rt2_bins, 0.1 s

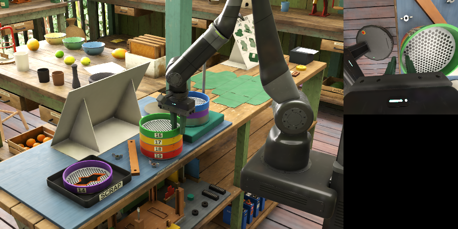R 425 95 125, 0 -1 -100, 100 -7 0, 25. Camera -261 1218 796, 49 -77 -42, -84 -54 0

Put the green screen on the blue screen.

0 128 128 128 128 128 128 254
